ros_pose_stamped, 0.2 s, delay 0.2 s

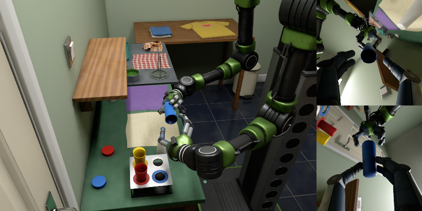R 432 67 213, 27 90 33, -79 1 62, 24, tips 0 -21 145, 12 21 147, -12 20 146. L 432 174 215, 2 -100 -1, 84 2 -54, 65, tips 0 42 146, 12 -41 147, -12 -41 147. Base. Camera 563 869 800, -9 -81 -58, -99 12 -1
right_pose: {position: {x: 0.4316, y: 0.0669, z: 0.2135}, orientation: {x: -0.162, y: 0.555, z: 0.686, w: 0.443}}
right_gripper: {position: 0.0243}
right_thumb: {thumb_x: 0.0000, thumb_y: -0.0213, thumb_z: 0.1451}
right_index: {index_x: 0.0115, index_y: 0.0206, index_z: 0.1470}
right_middle: {middle_x: -0.0115, middle_y: 0.0195, middle_z: 0.1462}
left_pose: {position: {x: 0.4323, y: 0.1744, z: 0.2148}, orientation: {x: 0.332, y: 0.626, z: -0.616, w: 0.344}}
left_gripper: {position: 0.0652}
left_thumb: {thumb_x: 0.0000, thumb_y: 0.0416, thumb_z: 0.1456}
left_index: {index_x: 0.0115, index_y: -0.0406, index_z: 0.1467}
left_middle: {middle_x: -0.0115, middle_y: -0.0409, middle_z: 0.1467}
base: {forward: 0.0000, left: 0.0000, turn_left: 0.000}

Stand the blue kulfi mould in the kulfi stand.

right_pose: {position: {x: 0.4317, y: 0.0670, z: 0.2134}, orientation: {x: -0.162, y: 0.555, z: 0.686, w: 0.443}}
right_gripper: {position: 0.0093}
right_thumb: {thumb_x: 0.0000, thumb_y: -0.0115, thumb_z: 0.1419}
right_index: {index_x: 0.0115, index_y: 0.0113, index_z: 0.1443}
right_middle: {middle_x: -0.0115, middle_y: 0.0134, middle_z: 0.1441}
left_pose: {position: {x: 0.4350, y: 0.1401, z: 0.2162}, orientation: {x: 0.345, y: 0.624, z: -0.618, w: 0.331}}
left_gripper: {position: 0.0530}
left_thumb: {thumb_x: 0.0000, thumb_y: 0.0349, thumb_z: 0.1456}
left_index: {index_x: 0.0115, index_y: -0.0341, index_z: 0.1467}
left_middle: {middle_x: -0.0115, middle_y: -0.0343, middle_z: 0.1468}
